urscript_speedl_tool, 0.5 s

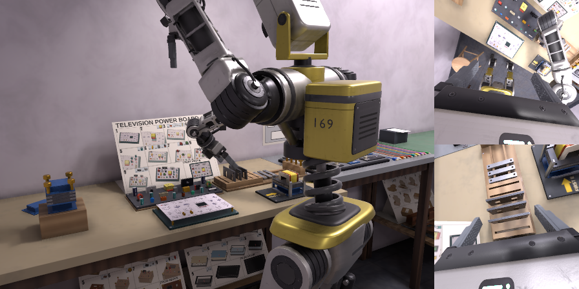R 34 390 1417, 59 74 31, 46 0 -89, 110. L -89 -3 1164, 0 100 0, 70 0 72, 110. Base. Camera 489, 0 22 98, 100 2 0

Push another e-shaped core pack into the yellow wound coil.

speedl(in_tool([-0.034, 0.001, 0.038, 0.00, 0.00, 0.00]), a=5) # right
rq_move(0) # right
speedl(in_tool([0.000, 0.000, 0.000, 0.00, 0.00, 0.00]), a=5) # left
rq_move(0) # left
set_base([0.000, 0.000, 0.000])
